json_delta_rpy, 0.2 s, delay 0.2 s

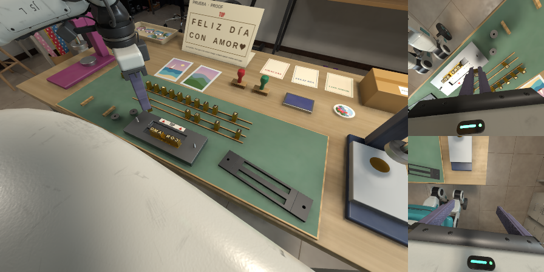R 270 -336 1039, 0 0 -100, 0 -100 0, 128. L 328 388 856, 0 0 -100, 45 89 0, 13. Base. Head 35 53. Camera 131 43 1178, 49 35 -80, 58 -82 0

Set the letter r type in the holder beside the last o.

{"left": {"position": {"x": -12.2, "y": -8.8, "z": -1.3}, "rotation": {"roll": -0.2, "pitch": 0.2, "yaw": -17.8}, "grip": 0.06}}
